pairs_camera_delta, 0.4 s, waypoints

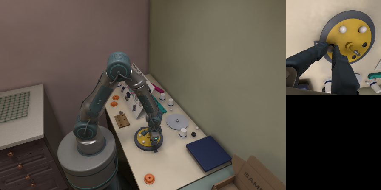R 65 300 1204, -2 70 71, -14 -71 69, 16. Base. Camera 1022, 0 -79 -61

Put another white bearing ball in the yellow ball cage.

position x=-1 y=-2 z=+3 grip=-16 | base forward=+0 left=+0 turn_left=+0.0
